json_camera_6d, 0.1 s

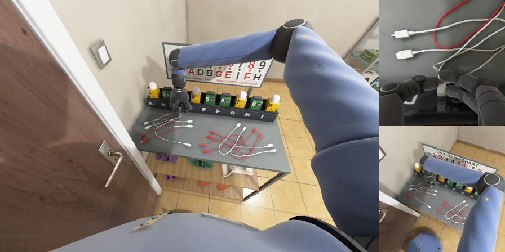R -63 -100 941, -4 59 81, -97 -20 10, 5, tips 0 -16 159, 15 5 161, -15 17 161. Base. Camera 717, 0 -62 -79
{"arm": {"position": [-0.063, -0.100, 0.941], "rotation": [-0.220, 0.784, -0.580, -0.975, -0.198, 0.102], "gripper": 0.005, "thumb": [0.000, -0.016, 0.159], "index": [0.015, 0.005, 0.161], "middle": [-0.015, 0.017, 0.161]}, "base": [0.000, 0.000, 0.000]}

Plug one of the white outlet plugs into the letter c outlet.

{"arm": {"position": [-0.061, -0.106, 0.944], "rotation": [-0.221, 0.785, -0.579, -0.975, -0.199, 0.101], "gripper": 0.000, "thumb": [0.000, -0.002, 0.150], "index": [0.015, -0.006, 0.154], "middle": [-0.015, 0.003, 0.154]}, "base": [0.000, 0.000, 0.000]}
